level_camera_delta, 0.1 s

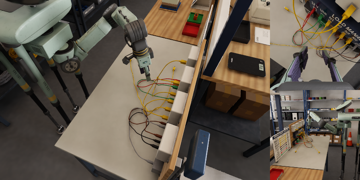R 55 585 549, 21 98 5, 27 -1 -96, 46. Base. Camera 1664, 0 79 61, 100 0 0

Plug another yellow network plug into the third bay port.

R488520552501482501500 B500500500
